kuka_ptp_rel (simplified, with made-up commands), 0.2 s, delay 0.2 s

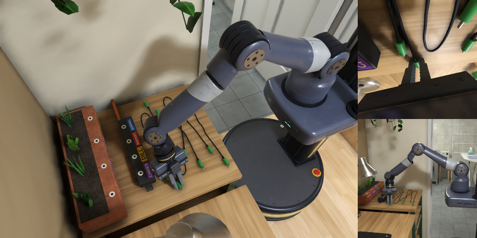R joints -1 69 58 32 63 -120, 614 118 15, -11 47 -88, -97 -23 0, 13. Torso joints 508. Base. Camera 740 435 906, -21 -52 -83, -92 39 0

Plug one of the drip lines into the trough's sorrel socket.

PTP_REL {A1 -1.18, A2 -3.69, A3 1.98, A4 -3.60, A5 -1.19, A6 1.52}
GRIP(0.0)
